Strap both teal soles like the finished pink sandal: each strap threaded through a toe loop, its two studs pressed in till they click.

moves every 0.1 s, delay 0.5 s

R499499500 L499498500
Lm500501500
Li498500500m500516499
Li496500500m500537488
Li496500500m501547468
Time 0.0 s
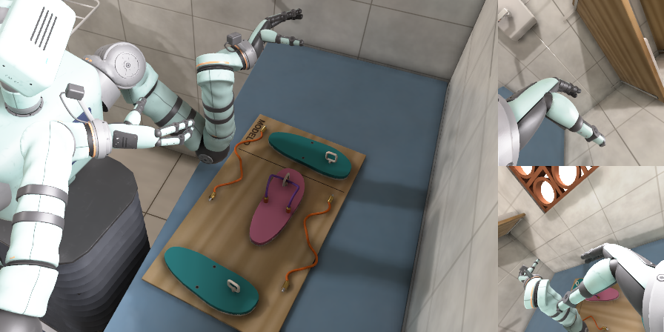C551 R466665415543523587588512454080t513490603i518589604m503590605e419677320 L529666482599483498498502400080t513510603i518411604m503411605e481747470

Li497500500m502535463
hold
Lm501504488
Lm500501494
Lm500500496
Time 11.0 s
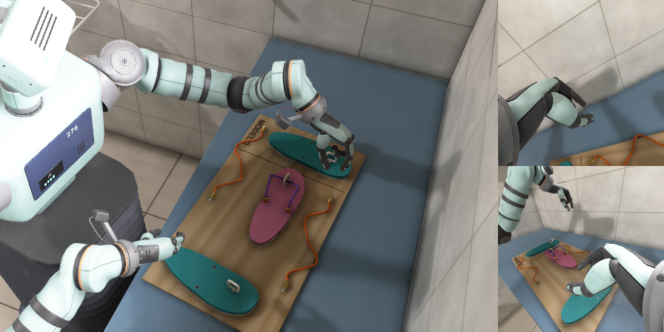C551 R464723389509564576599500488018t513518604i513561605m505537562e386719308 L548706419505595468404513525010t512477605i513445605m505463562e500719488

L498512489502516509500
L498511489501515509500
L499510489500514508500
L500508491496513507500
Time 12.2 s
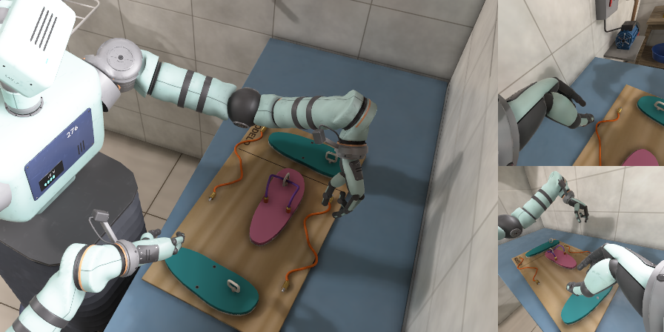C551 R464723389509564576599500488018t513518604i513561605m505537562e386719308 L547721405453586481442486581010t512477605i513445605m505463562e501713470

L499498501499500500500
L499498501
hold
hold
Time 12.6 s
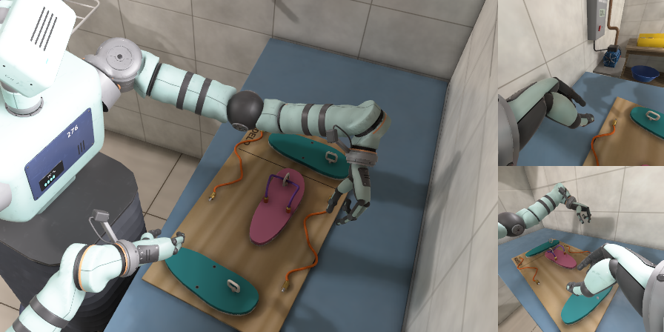C551 R464723389509564576599500488018t513518604i513561605m505537562e386719308 L549723401443577471453498588010t512477605i513445605m505463562e501711465

hold
hold
L496497502
hold
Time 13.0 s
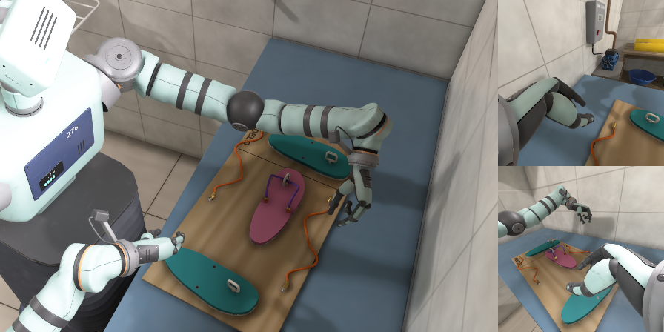C551 R464723389509564576599500488018t513518604i513561605m505537562e386719308 L550723401442576469453500589010t512477605i513445605m505463562e501710465

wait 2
R499500501 L498499501
R500506500e502498496 L499506501e502507497
R500515500e504500491 L499516500500500501500e505519500
R500521500500500501500e505506490 L500523500e508528504
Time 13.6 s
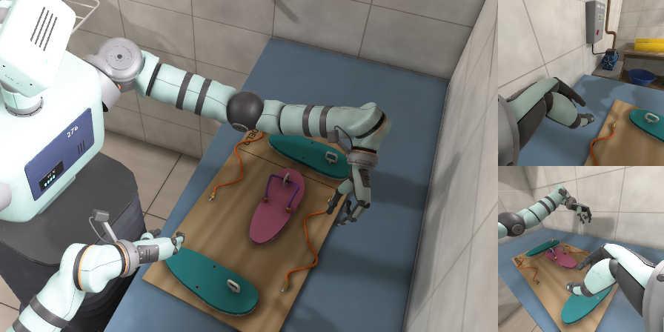C551 R464723389509564576599500488018t513518604i513561605m505537562e386719308 L549723401442576469453500588010t512477605i513445605m505463562e501711465

R500520500e506509491 L500521500e509528508
R499514500e506508491 L498513501e510524510
R497505502500500499500e505502493 L496502502500501499500e509513510
R497498502e503497497 L496495502e505501505
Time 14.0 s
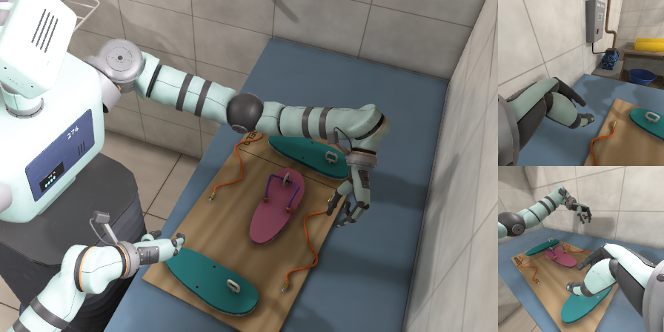C551 R464726389509564576599500488018t513518604i513561605m505537562e386718308 L549726401442576469453500588010t512477605i513445605m505463562e501712465

Re500497500 L497494502499500500500e501496500
R498498501
hold
Rt500501500
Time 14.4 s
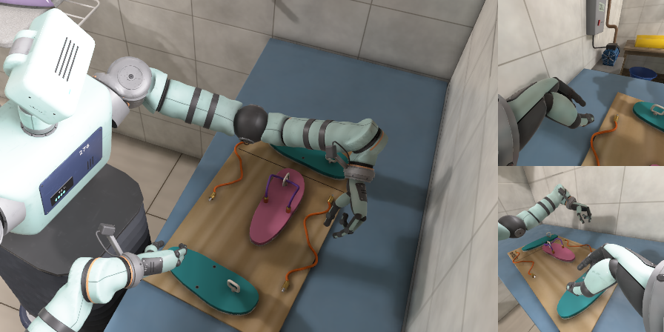C551 R464734389508564576599501488018t513518604i513561605m505537562e389722304 L549735401442575470454499589010t512477605i513445605m505463562e505725469

R504500499499498500500t500505500i500495500 L500504499
R508499497498496499500 L499511498500501500500
R515498493497492499500t500501500i500499500 L498520497500503500500
R524498489495488499500t500510498i501491498m500500499 L497529496500503500500
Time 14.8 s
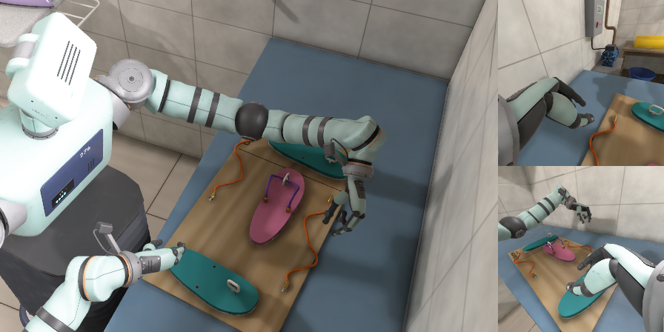C551 R463733389509564576599500488018t513518604i513561605m505537562e389720303 L549733401442576470454500589010t512477605i513445605m505463562e506726471

R531498486494485498500t500501500i500498500m500499500 L496532495500502500500
R533498485494483498500t501507498i501492498m500500499 L494530496
R533498485494483498500t500497501i499503501m500500501 L493523498
R533498486493483497500 L494514499
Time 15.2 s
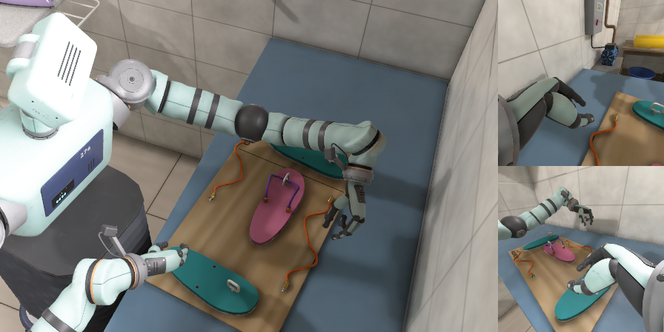C551 R466734388506566575600500493012t513522604i513557605m505537562e390720303 L549737400441575470455500589010t512477605i513445605m505463562e506727471

R533498485493483497500 L496507500
R533498485493484498500
R533498486493484498500t500499500
R532499486493484498500
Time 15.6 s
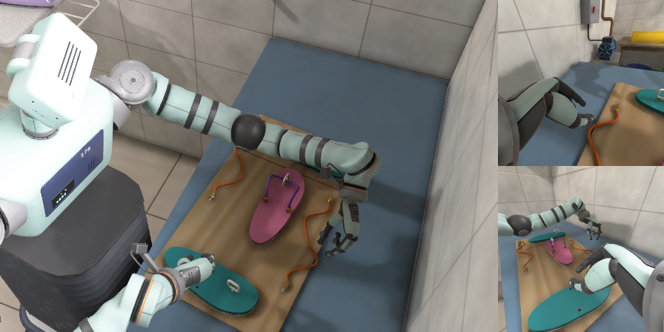C551 R480734381490572569599498517004t513527603i514551604m505536562e400717305 L547751398440575472458500591010t512477605i513445605m505463562e503732469

R528503488494486498500
R521508492495488498500
R511515496496492498500
R502521501
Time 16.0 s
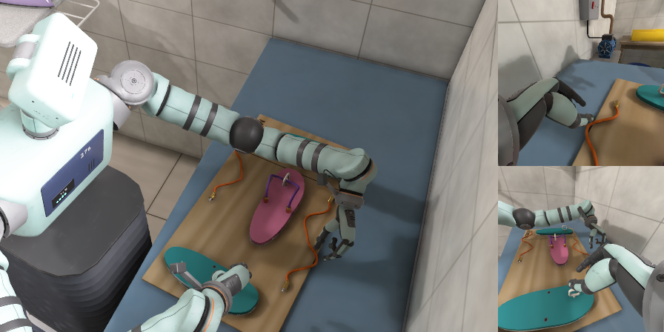C551 R495734374475579557591498542009t513524605i513556605m505537563e416717313 L546754398440575472457500591010t512477605i513445605m505463562e502735469

R498521502
R497515502499500500500
R497508502
hold
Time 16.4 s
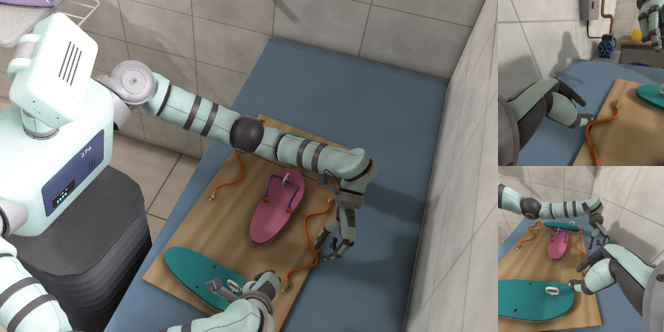C551 R506736369466583545579499561010t513523604i513556605m505537563e431714325 L546754398440575472458500591010t512477605i513445605m505463562e502735469

hold
hold
hold
hold
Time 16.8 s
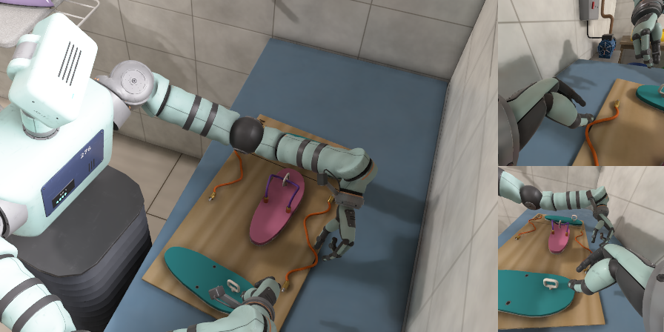C551 R506745370466584543579500562010t513523604i513556605m505537563e432718327 L546754398440575472458500591010t512477605i513445605m505463562e502735469

R498499499
hold
R498498500
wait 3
Le504491503
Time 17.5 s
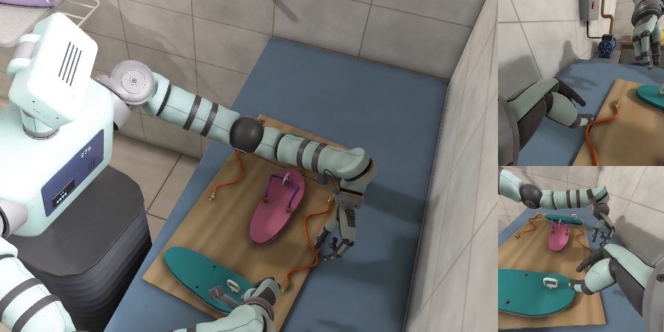C551 R506745370466584543579500562010t513523604i513556605m505537563e432719326 L546754398440575472458500591010t512477605i513445605m505463562e502735469

L498498500e508484510
Le508482511
Le508482508
Le507481506
Le507481505
Le506481502
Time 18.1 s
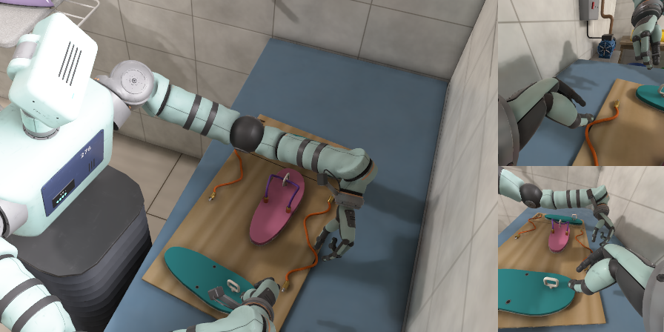C551 R506745369466584543579500562010t513523604i513556605m505537563e431719326 L546754398440575472458500591010t512477605i513445605m505463562e503734470

Le505481500
Le504481498
hold
hold
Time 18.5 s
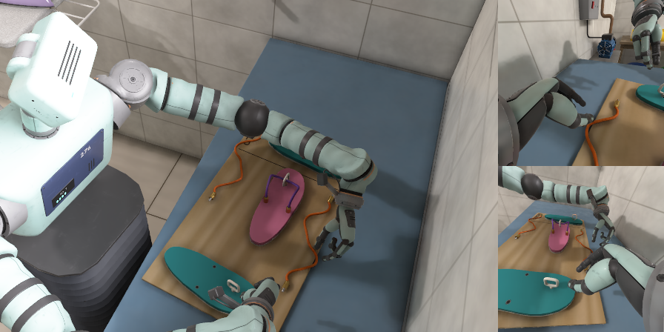C551 R506745370466584543579500562010t513523604i513556605m505537563e431719326 L546754398440575472458500591010t512477605i513445605m505463562e506726476

Le501498495
hold
hold
R498505502 L496501500
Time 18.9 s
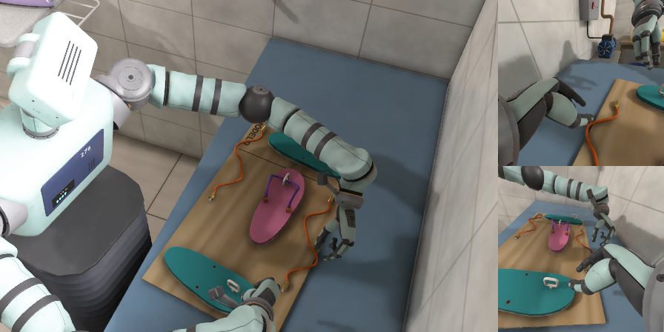C551 R506745370466584543579500562010t513523604i513556605m505537563e431719326 L546754398440575472458500591010t512477605i513445605m505463562e508718479

R497514503 L494505499500501500500
R497522505 L493510498e498513494
R497527505 L491514497e497518495
R497525504 L491515497e496518496
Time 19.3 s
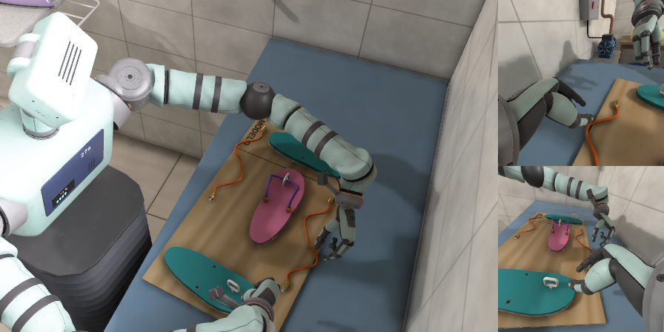C551 R506745370466584543579500562010t513523604i513556605m505537563e432719326 L546754398440575472458500591010t512477605i513445605m505463562e508716480

R497519503 L492514498501501499500e496513495
R497511502 L493513499
R498504501 L495509499
L496505499
